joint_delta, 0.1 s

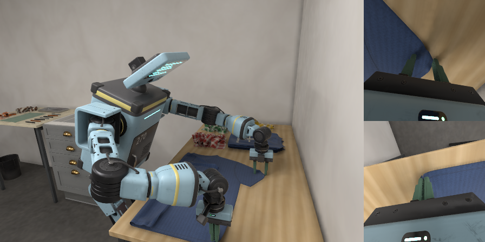R joints 101 54 -92 91 83 -78 -53, 527 -343 852, 1 0 -100, -100 -1 -1, 3. L joints 100 10 -85 36 80 -81 -63, 663 170 835, 0 0 -100, 100 1 0, 42. Torso joints 437. Base. Camera 654 -949 1448, -33 90 -29, 94 33 -5

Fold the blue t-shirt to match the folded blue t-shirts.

R500499500498500500499498 L497499500499499503499499 B500500500
